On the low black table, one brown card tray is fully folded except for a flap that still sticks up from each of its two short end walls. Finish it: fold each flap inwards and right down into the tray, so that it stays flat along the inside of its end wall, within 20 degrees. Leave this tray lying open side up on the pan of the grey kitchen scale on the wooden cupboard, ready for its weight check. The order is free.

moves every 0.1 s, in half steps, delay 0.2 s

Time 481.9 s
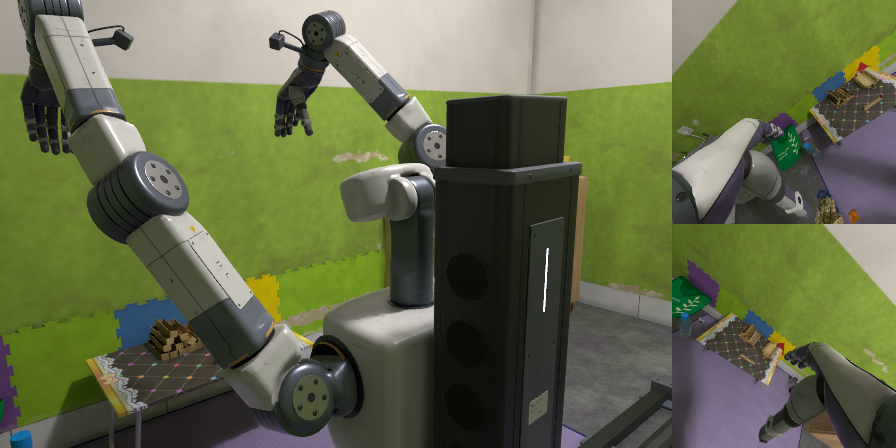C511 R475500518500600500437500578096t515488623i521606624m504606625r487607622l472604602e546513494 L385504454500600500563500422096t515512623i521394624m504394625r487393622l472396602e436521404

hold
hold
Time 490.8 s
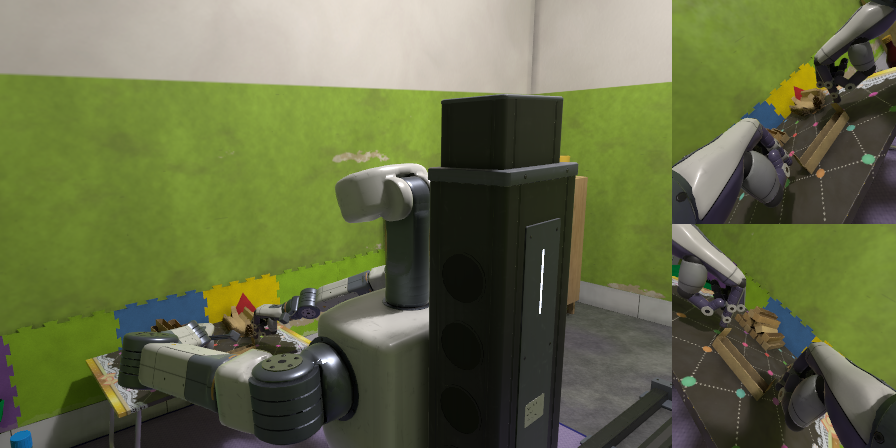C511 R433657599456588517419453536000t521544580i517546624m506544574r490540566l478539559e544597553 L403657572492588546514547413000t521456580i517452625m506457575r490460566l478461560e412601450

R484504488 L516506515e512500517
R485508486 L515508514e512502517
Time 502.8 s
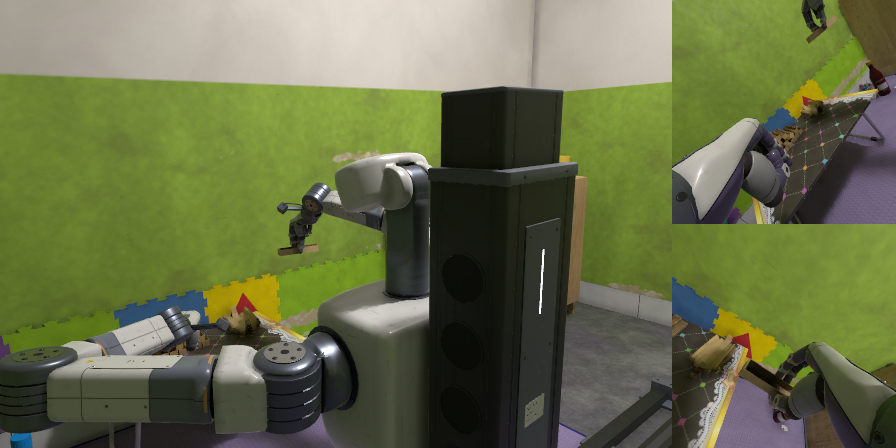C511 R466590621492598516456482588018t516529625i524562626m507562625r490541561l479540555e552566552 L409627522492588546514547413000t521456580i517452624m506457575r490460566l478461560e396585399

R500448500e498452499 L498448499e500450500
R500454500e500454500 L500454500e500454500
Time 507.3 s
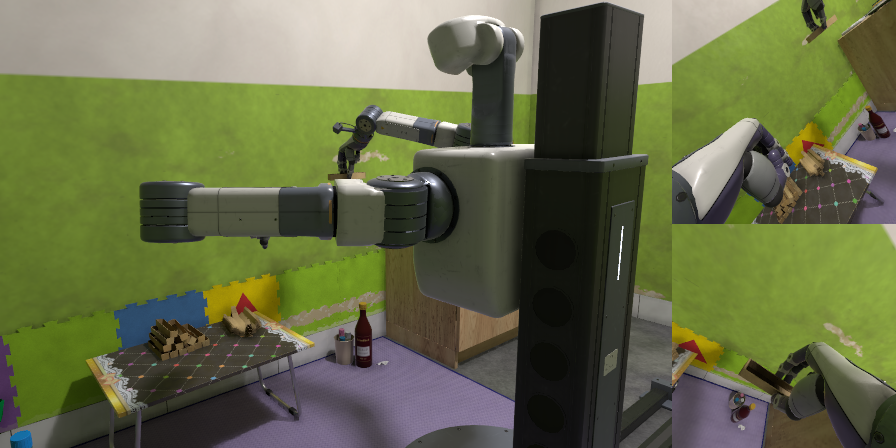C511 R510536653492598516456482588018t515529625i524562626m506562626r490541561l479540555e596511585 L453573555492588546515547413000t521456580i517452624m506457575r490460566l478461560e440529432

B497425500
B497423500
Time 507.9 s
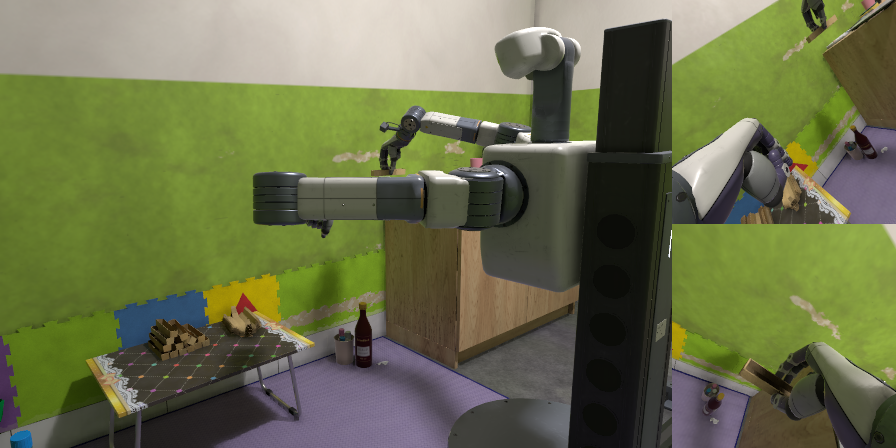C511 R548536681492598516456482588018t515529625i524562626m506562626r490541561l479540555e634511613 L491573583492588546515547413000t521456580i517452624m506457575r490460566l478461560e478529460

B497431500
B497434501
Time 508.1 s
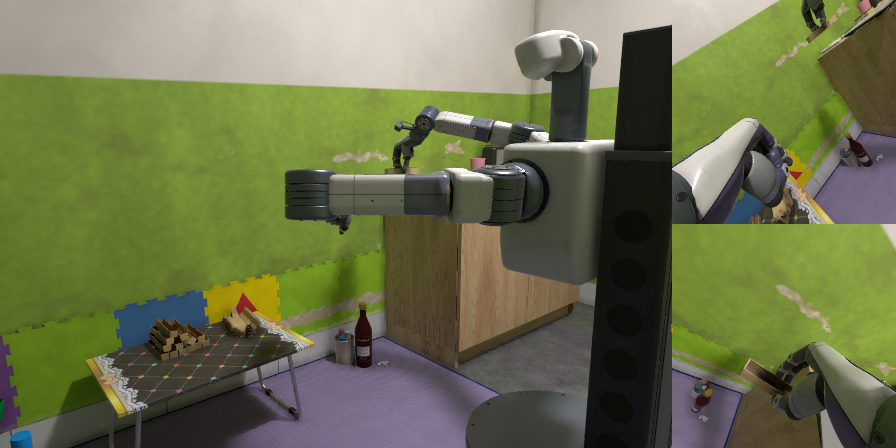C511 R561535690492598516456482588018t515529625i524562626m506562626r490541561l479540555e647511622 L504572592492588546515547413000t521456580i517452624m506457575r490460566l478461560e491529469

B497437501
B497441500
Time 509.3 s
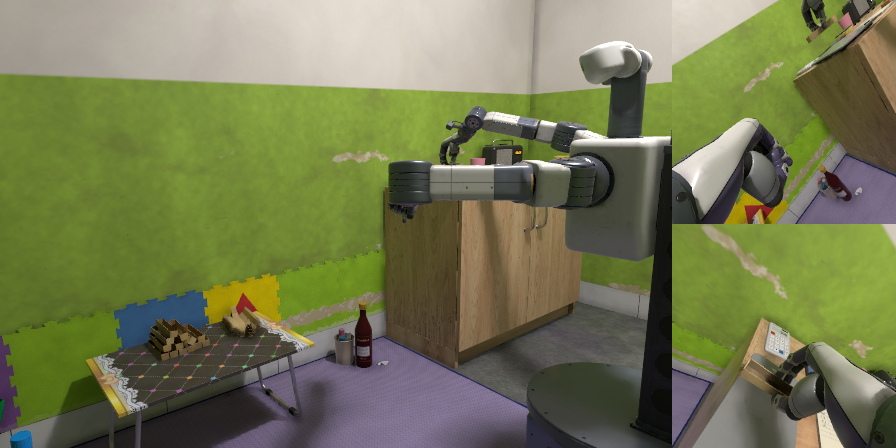C511 R610536726492598516456482588018t515529625i524562626m506562626r490541561l479540555e696511658 L553572628492588546515547413000t521456580i517452624m506457575r490460566l478461560e540529505

hold
hold
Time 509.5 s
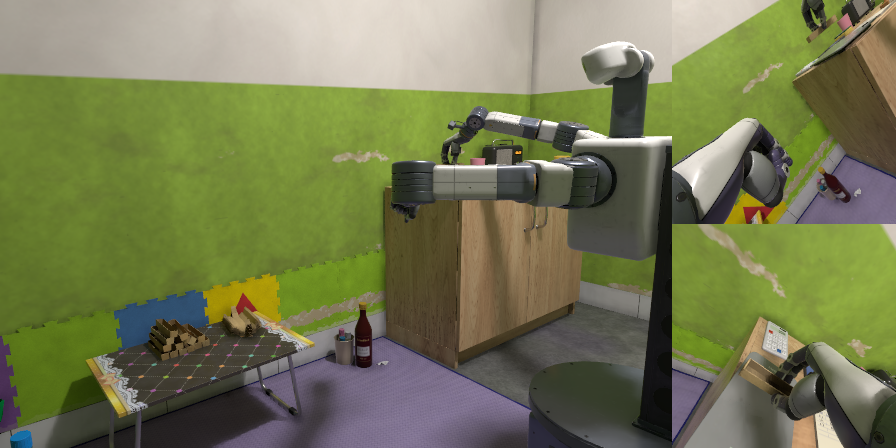C511 R611535727492598516456482588018t515529625i524562626m506562626r490541561l479540555e697511660 L554572629492588546515547413000t521456580i517452624m506457575r490460566l478461560e541529506

hold
R504508508
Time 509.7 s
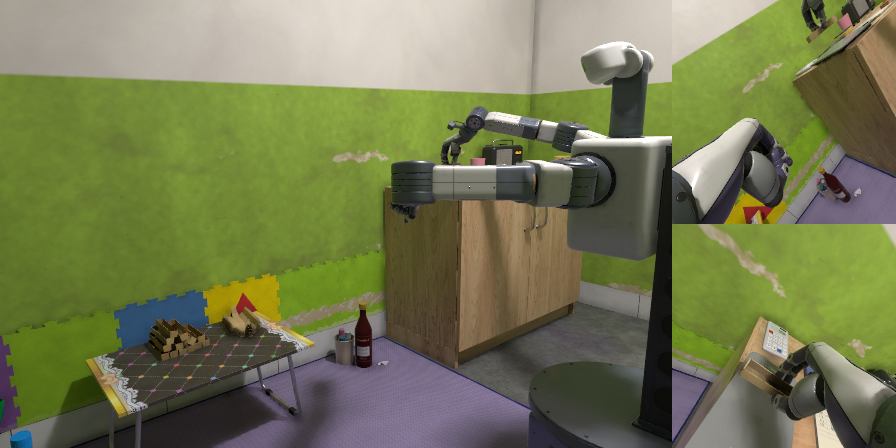C511 R611535727492598516456482588018t515529625i524562626m506562626r490541561l479540555e697511659 L554572629492588546515547413000t521456580i517452624m506457575r490460566l478461560e541529506

R505518516
R506532525
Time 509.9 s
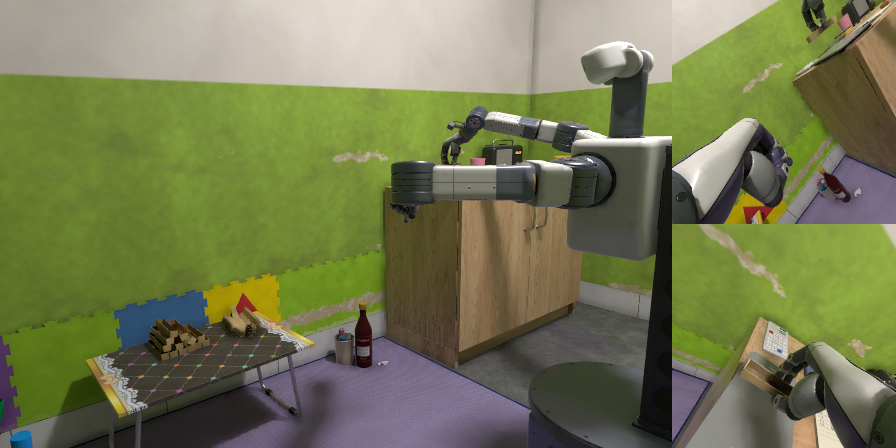C511 R611535727492598516456482588018t515529625i524562626m506562626r490541561l479540555e697511659 L554572629492588546515547413000t521456580i517452624m506457575r490460566l478461560e541529506

R508542529500502500500
R508548526
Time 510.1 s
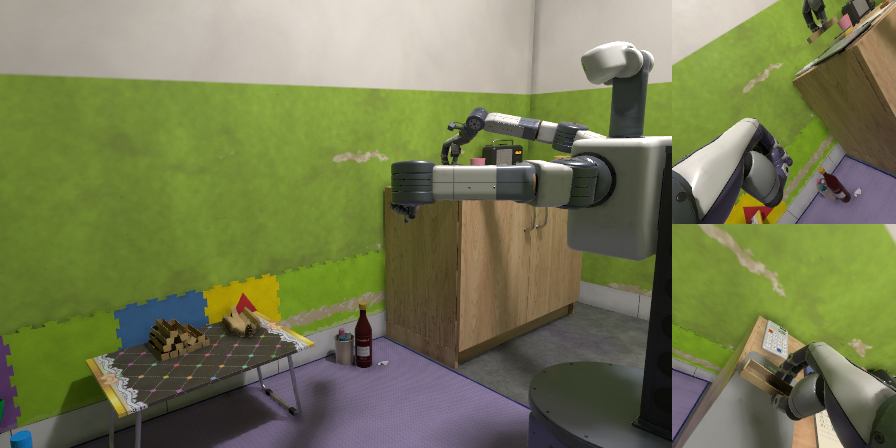C511 R611537728492598516456482588018t515529625i524562626m506562626r490541561l479540555e697511660 L554572629492588546515547413000t521456580i517452624m506457575r490460566l478461560e541529506

R507552520
R502548514
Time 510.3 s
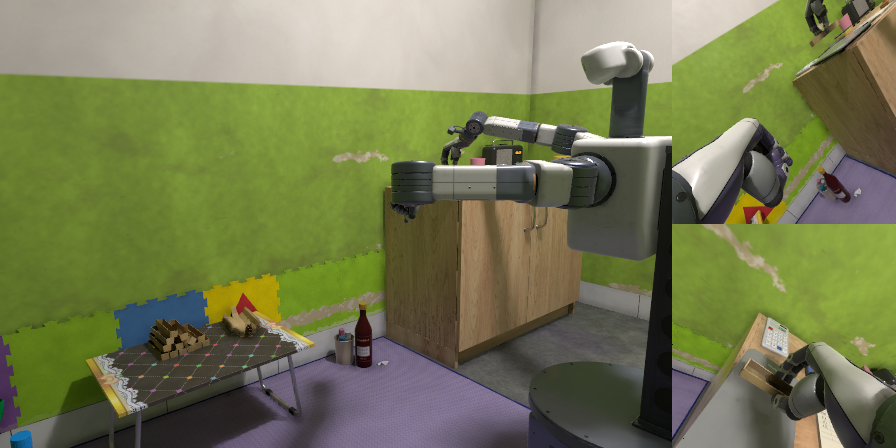C511 R612541731492598516457482588018t515529625i524562626m506562626r490541561l479540555e697513660 L554572629492588546515547413000t521456580i517452624m506457575r490460566l478461560e541529506

R501542508
R500530503
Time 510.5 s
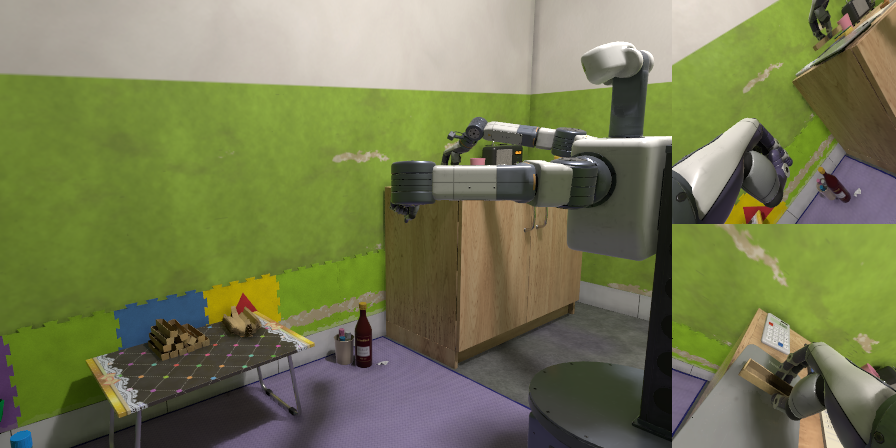C511 R613546734492598516457482588018t515529625i524562626m506562626r490541561l479540555e697516661 L554572629492588546515547413000t521456580i517452624m506457575r490460566l478461560e541529506

R502520501
R500512500
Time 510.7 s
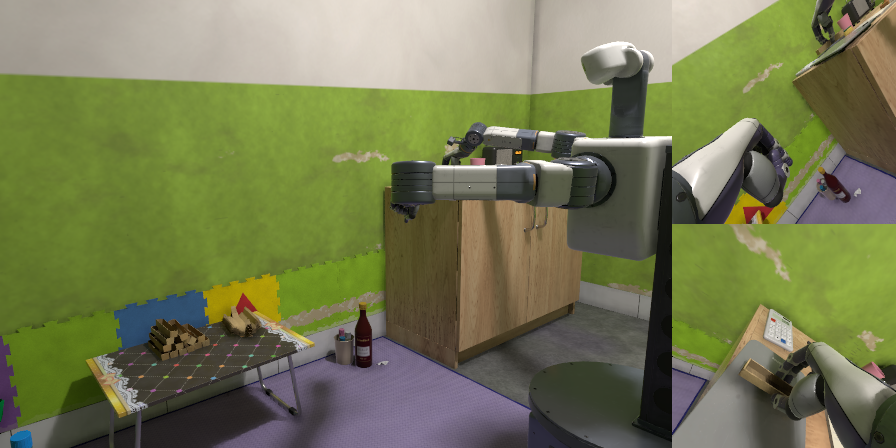C511 R613551735492598516457482588018t515529625i524562626m506562626r490541561l479540555e697518661 L554572629492588546515547413000t521456580i517452624m506457575r490460566l478461560e541529506

R500508500
hold
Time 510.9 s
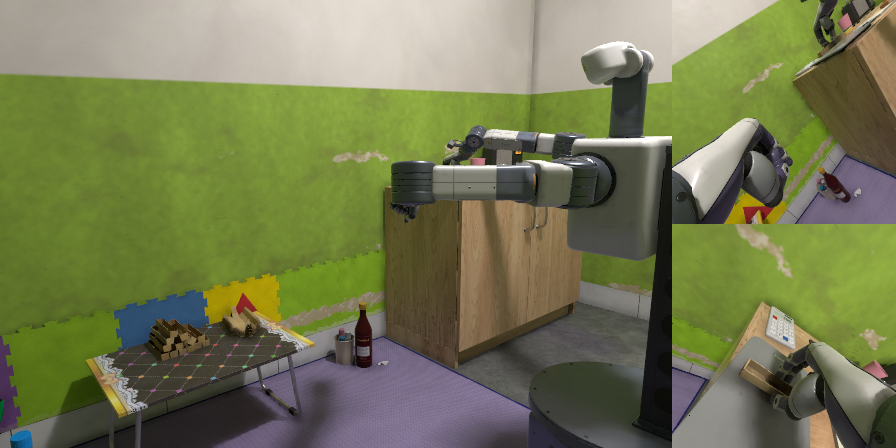C511 R613553735492598516457482588018t515529625i524562626m506562626r490541561l479540555e697519661 L554572629492588546515547413000t521456580i517452624m506457575r490460566l478461560e541529506

R500502500497500500500
hold
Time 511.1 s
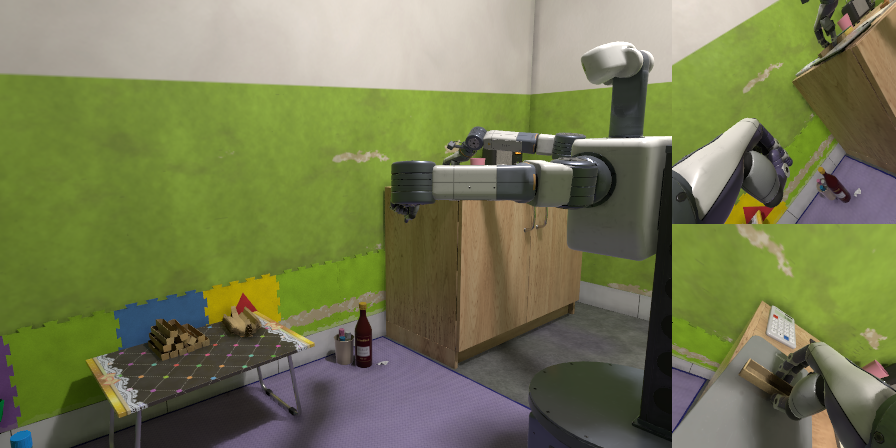C511 R613554735492598516457482588018t515529625i524562626m506562626r490541561l479540555e698519661 L554572629492588546515547413000t521456580i517452624m506457575r490460566l478461560e541529506

hold
R500502500t501504499i499498499m500498499
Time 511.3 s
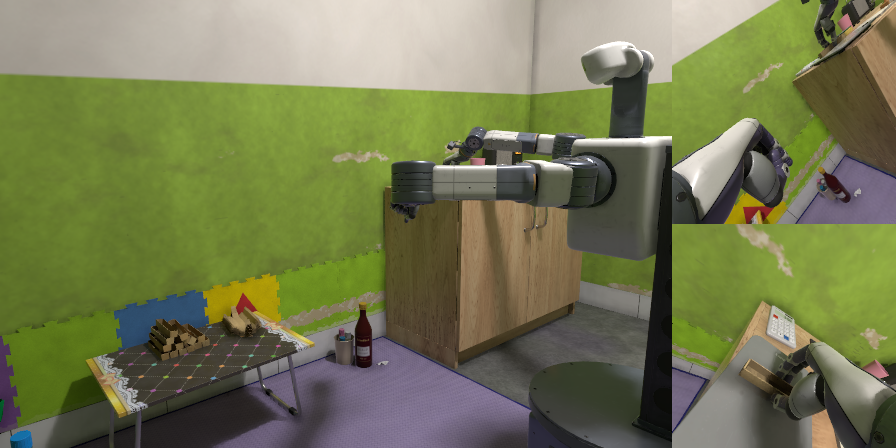C511 R613554735492598516457482589018t515529625i524562626m506562626r490541561l479540555e698520661 L554572629492588546515547413000t521456580i517452624m506457575r490460566l478461560e541529506

Rt500501500i500499500m500499500
Rt500499500i500501500m500501500
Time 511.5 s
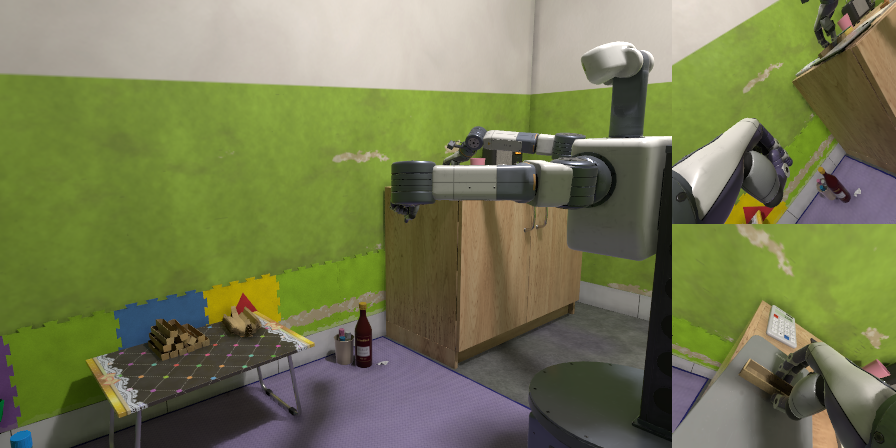C511 R613554735492599515457483589018t515529625i524562626m506562626r490541561l479540555e697520661 L554572629492588546515547413000t521456580i517452624m506457575r490460566l478461560e541529506

Rt500497500i500503500m500503500
Rt500495500i500505500m500505500
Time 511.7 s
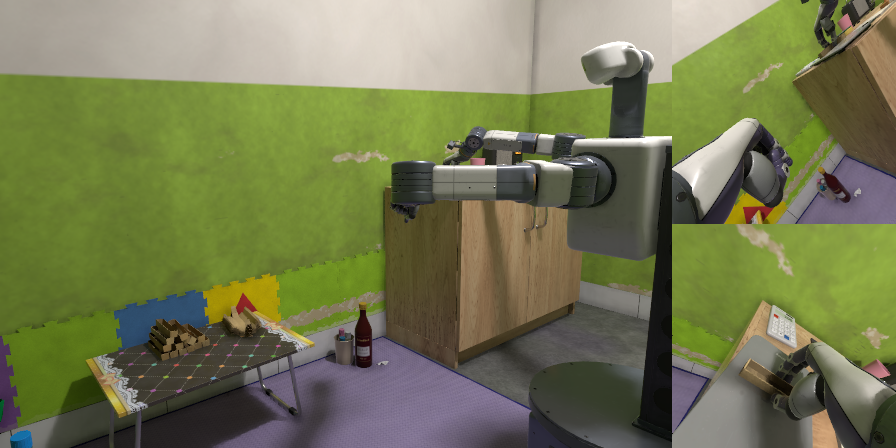C511 R613554735492599515457483589019t515529625i524562625m506563626r490541561l479540555e697520661 L554572629492588546515547413000t521456580i517452624m506457575r490460566l478461560e541529506

Rt500492500i500508500m500508500r500500502l500500502
Rt500491500i500506500l500499503
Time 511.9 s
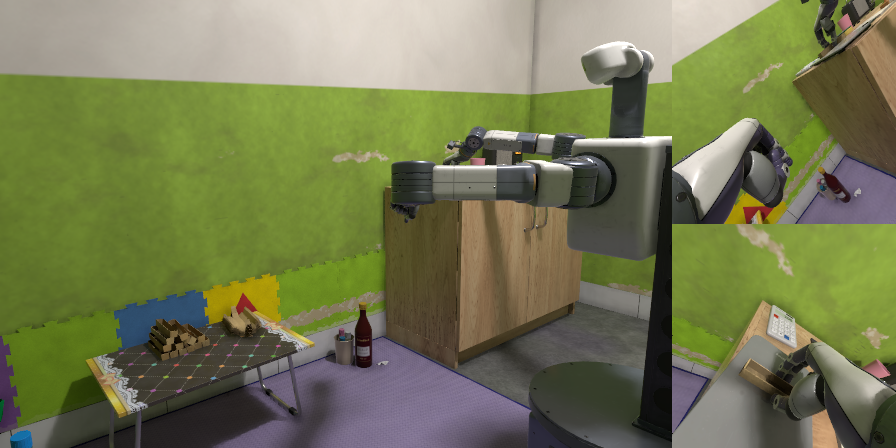C511 R613554735492599515457483589021t515528625i524564626m506564626r490541561l479540555e697520661 L554572629492588546515547413000t521456580i517452624m506457575r490460566l478461560e541529506

Rt500492500m500503500l500498503
Rt500493500r500500502l500499502
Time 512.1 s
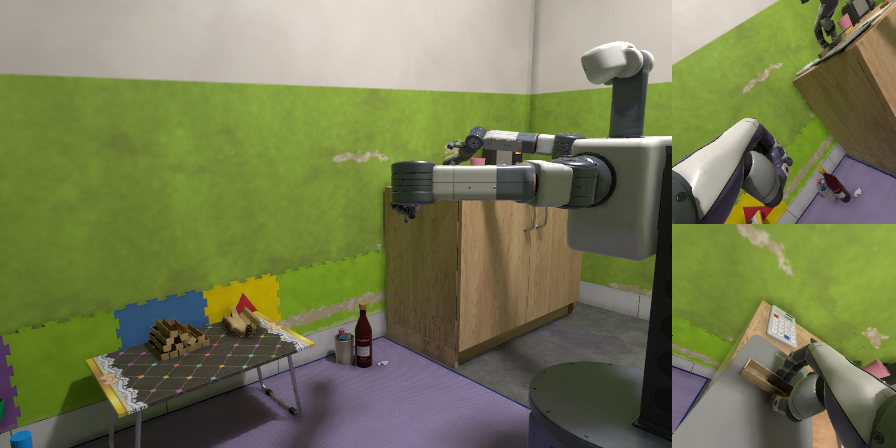C511 R613554735492599515457483589026t515526624i524568626m506568626r490541561l479540555e697520661 L554572629492588546515547413000t521456580i517452624m506457575r490460566l478461560e541529506

hold
R500500500r500500502l501500501
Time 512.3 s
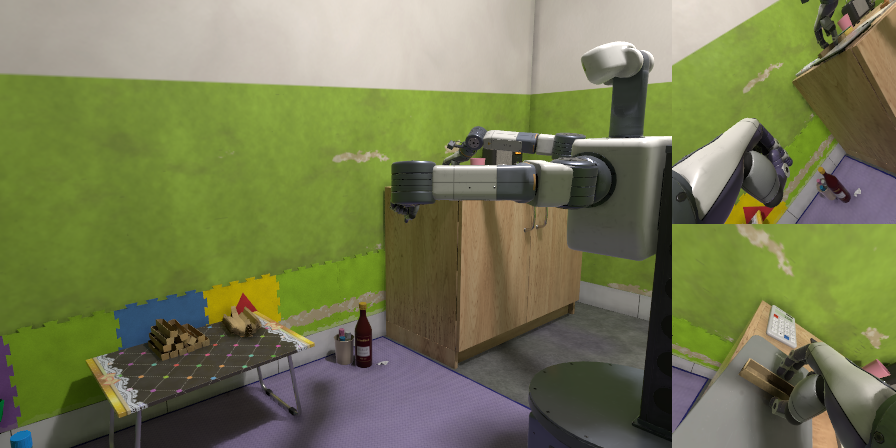C511 R613554735492599515457483589033t515523624i524571626m506571626r490541563l478539558e697520661 L554572629492588546515547413000t521456580i517452624m506457575r490460566l478461560e541529506

R500490500
R500474500r500499501
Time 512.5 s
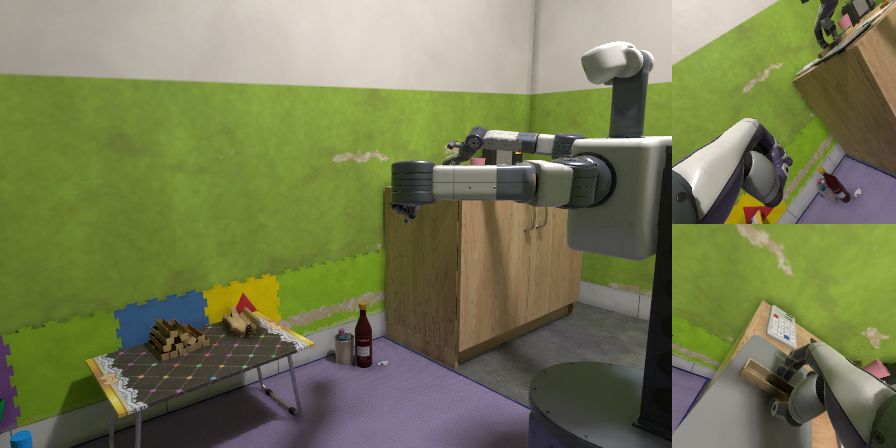C511 R613554735492599515457483589035t515521624i524571626m506571626r490541564l478539559e697520661 L554572629492588546515547413000t521456580i517452624m506457575r490460566l478461560e541529506

R501452498t500502501r500499501
R503434492t500504500
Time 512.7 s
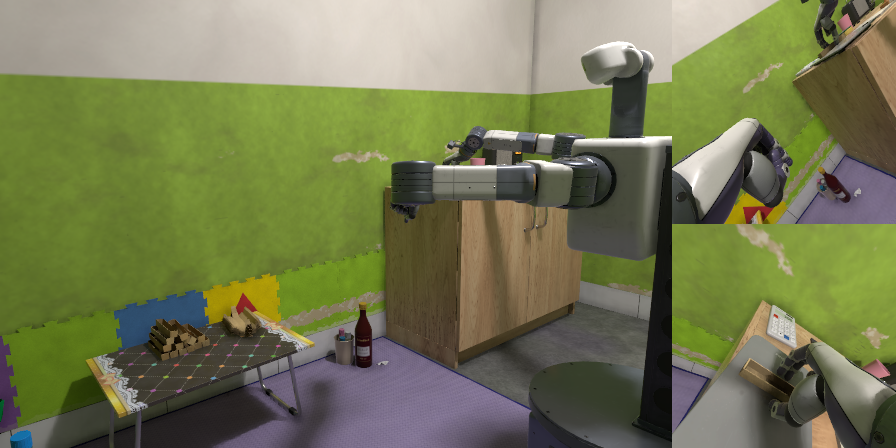C511 R613553735492599515457483589037t515519624i524571626m506571626r490541565l479539559e697519661 L554572629492588546515547413000t521456580i517452624m506457575r490460566l478461560e541529506

R510428477t500505500
R518432461
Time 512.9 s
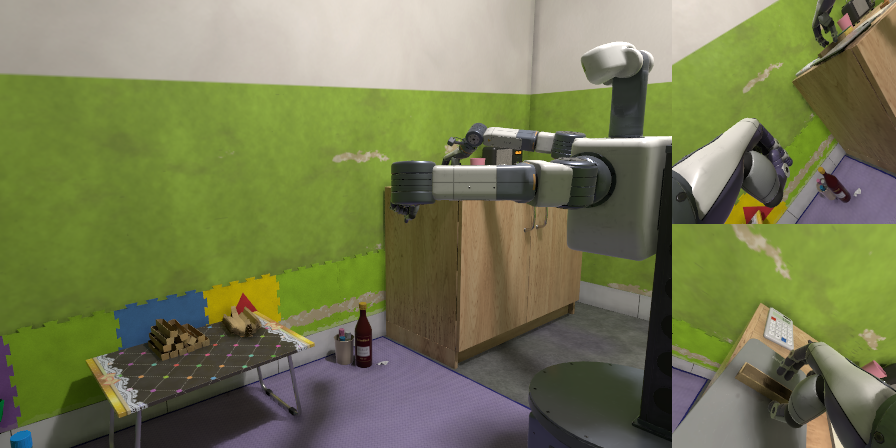C511 R613549735492599515457483589038t515518624i524571626m506571626r490540566l479539559e697517661 L554572629492588546515547413000t521456580i517452624m506457575r490460566l478461560e541529506

R528450441
R536470427
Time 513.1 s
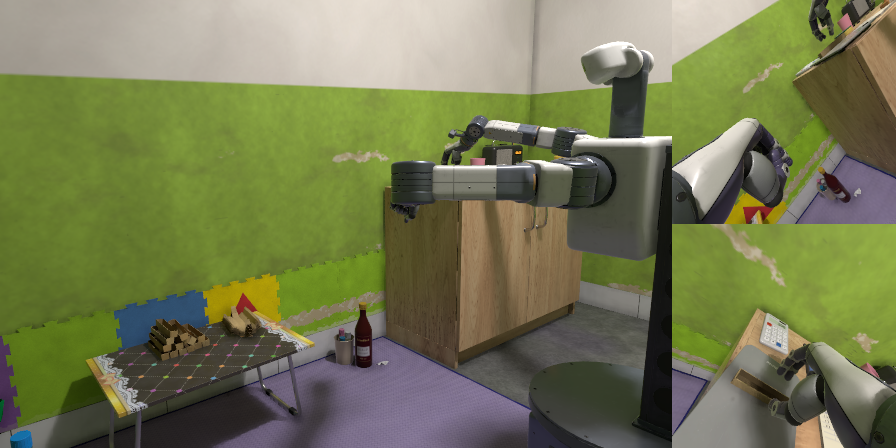C511 R614542733492599515457483589035t515521624i524571626m506571626r490540566l479539559e698514660 L554572629492588546515547413000t521456580i517452624m506457575r490460566l478461560e541529506

R537488425
R534494436
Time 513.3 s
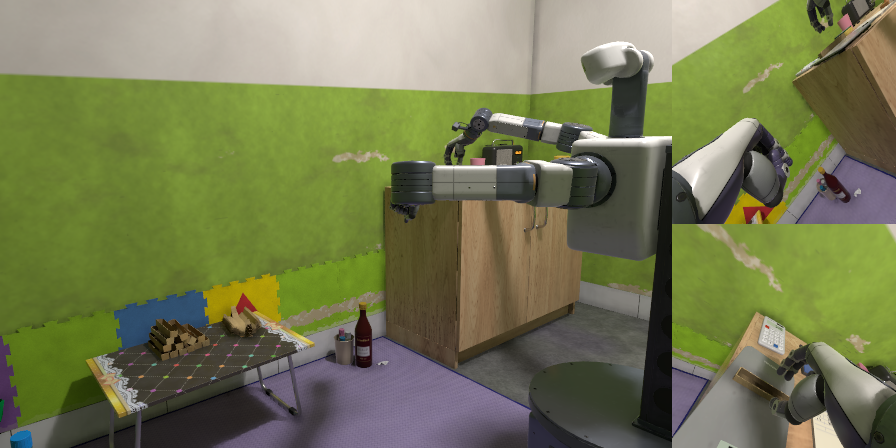C511 R616536727492598516457483589034t515522624i524571626m506571626r490540566l479539559e703511661 L554572629492588546515547413000t521456580i517452624m506457575r490460566l478461560e541529506

R524500453
R514500468
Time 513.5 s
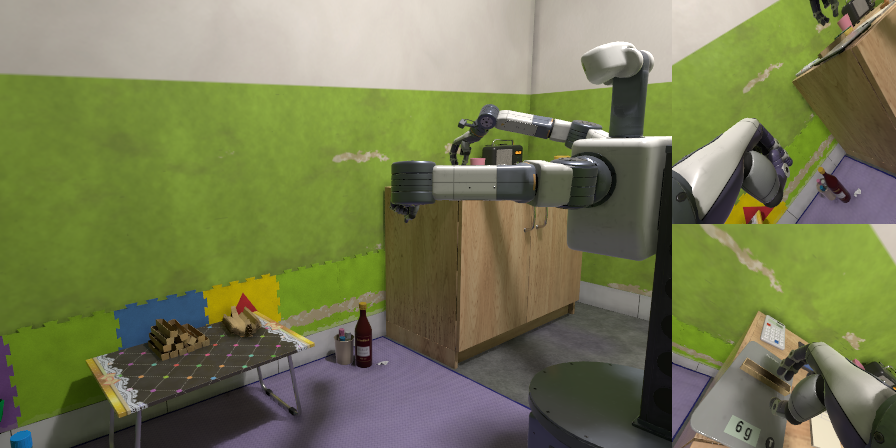C511 R620534719492598516457482589033t515523624i524571626m506571626r490540566l479539559e711510661 L554572629492588546515547413000t521456580i517452624m506457575r490460566l478461560e541529506

hold
hold
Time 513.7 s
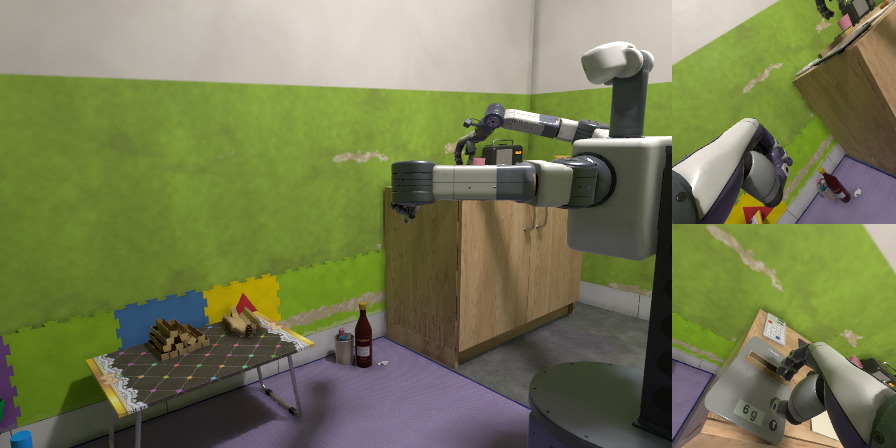C511 R623534714492598516457482589033t515523624i524571626m506571626r490540566l479539559e715510661 L554572629492588546515547413000t521456580i517452624m506457575r490460566l478461560e541529506

R500502500
hold
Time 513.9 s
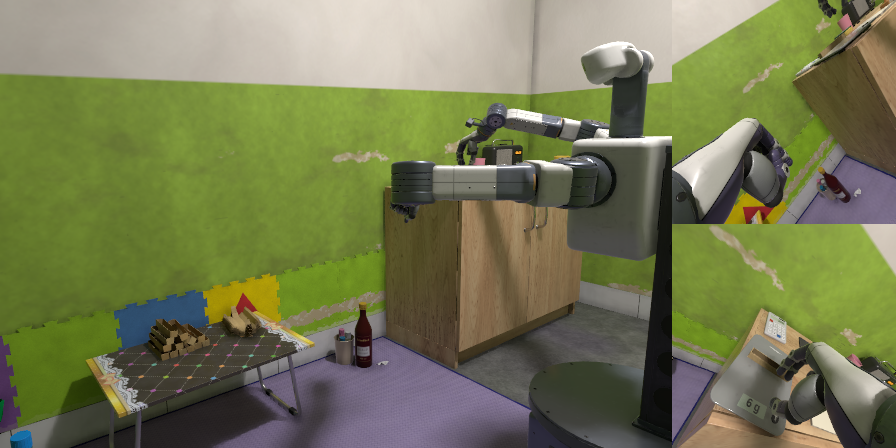C511 R624534712492598516457483589033t515523624i524571626m506571626r490540566l479539559e717510661 L554572629492588546515547413000t521456580i517452624m506457575r490460566l478461560e541529506

hold
R500500500
hold
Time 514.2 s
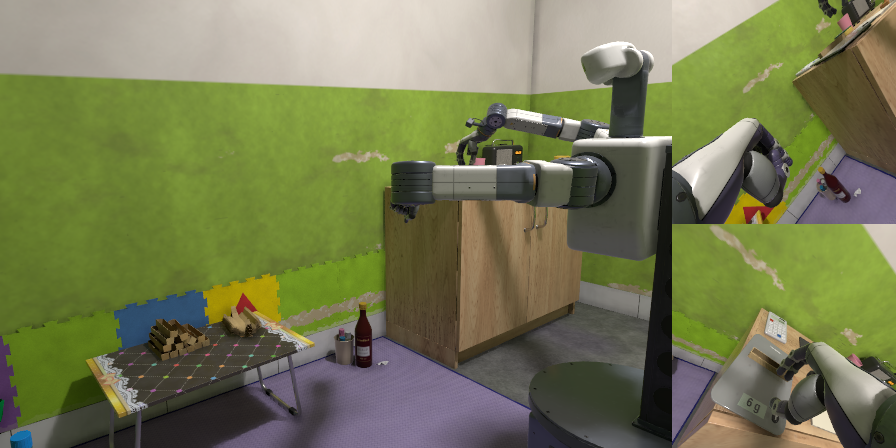C511 R624534712492599515457483589033t515523624i524571626m506571626r490540566l479539559e717510661 L554572629492588546515547413000t521456580i517452624m506457575r490460566l478461560e541529506

hold
hold
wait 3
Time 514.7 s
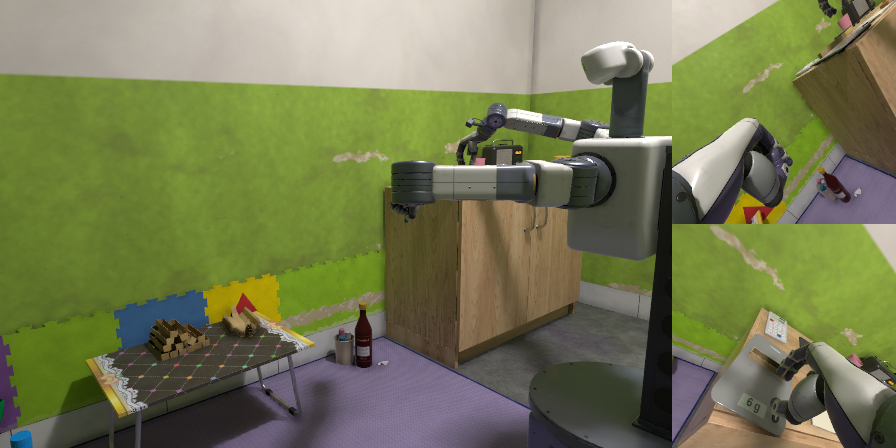C511 R624534712492599515457483589033t515523624i524571626m506571626r490540566l479539559e717510661 L554572629492588546515547413000t521456580i517452624m506457575r490460566l478461560e541529506

hold
hold
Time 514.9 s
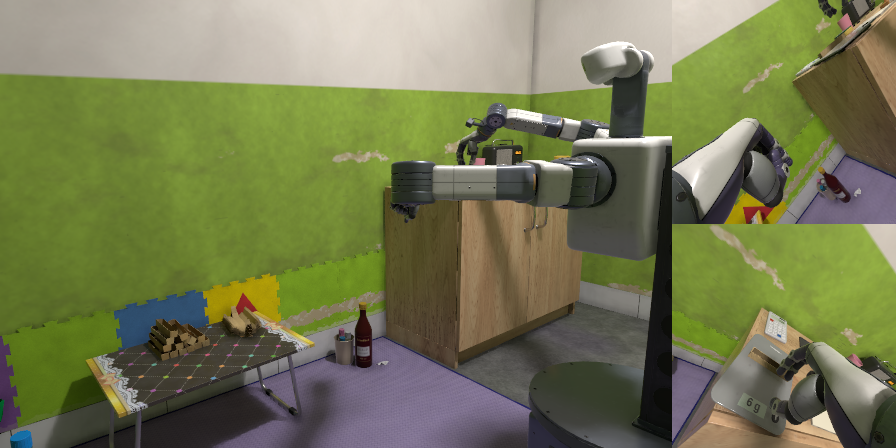C511 R624534712492599515457483589033t515523624i524571626m506571626r490540566l479539559e717510661 L554572629492588546515547413000t521456580i517452624m506457575r490460566l478461560e541529506

hold
hold
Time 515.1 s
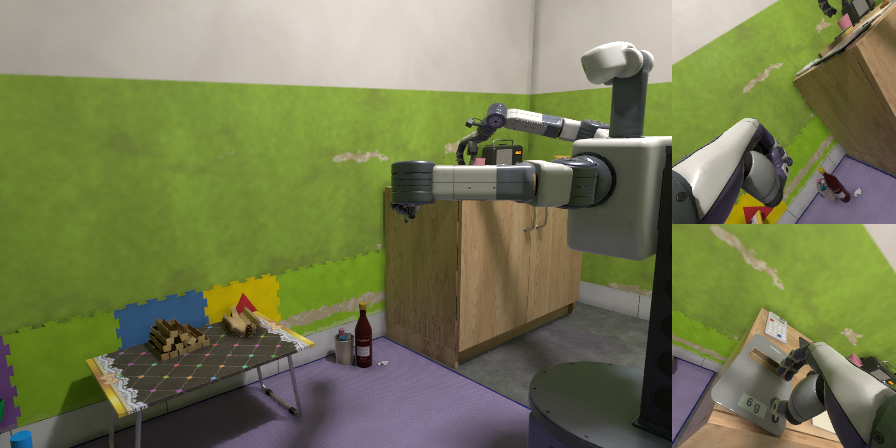C511 R624534712492599515457483589033t515523624i524571626m506571626r490540566l479539559e717510661 L554572629492588546515547413000t521456580i517452624m506457575r490460566l478461560e541529506

hold
hold
